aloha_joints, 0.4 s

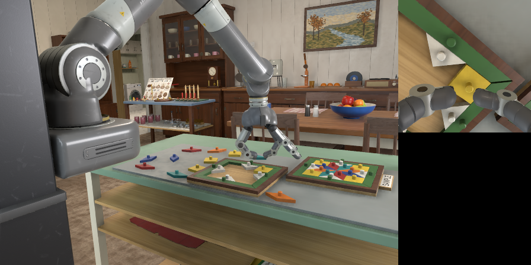R joints -4 43 -23 101 13 45 5, 613 -134 68, 3 -2 -100, 66 -75 4, 18, tips 0 -22 158, 30 125 157, 0 20 160, -30 116 164. Torso joints 737. Base. Camera -268 -619 357, 75 64 -19, 64 -77 -4
[-0.071, 0.758, -0.397, 1.757, 0.222, 0.783, 0.085, 0.12, 0.000, -0.022, 0.158, 0.030, 0.125, 0.157, 0.000, 0.020, 0.160, -0.030, 0.116, 0.164, 0.737, 0.000, 0.000, 0.000]

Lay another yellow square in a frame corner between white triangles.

[-0.190, 0.729, -0.345, 1.784, 0.162, 0.752, 0.058, 0.12, 0.000, -0.022, 0.158, 0.030, 0.125, 0.157, 0.000, 0.020, 0.160, -0.030, 0.124, 0.157, 0.737, 0.000, 0.000, 0.000]
